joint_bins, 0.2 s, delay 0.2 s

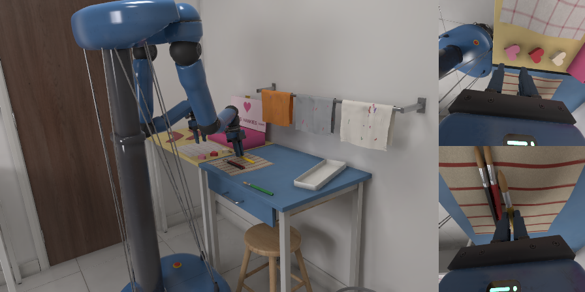R joints -40 22 71 -11 -100 120, 466 47 845, 3 -22 -97, 99 15 0, 13. L joints 8 -15 127 1 -107 -98, 349 252 902, 9 -1 -100, 100 0 9, 33. Torso joints 737. Base. Camera -519 -1444 1431, 48 83 -29, 85 -52 -7

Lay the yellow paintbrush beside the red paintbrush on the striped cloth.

126 129 123 130 131 133 26 128 128 128 128 128 128 89 128 128 128 128
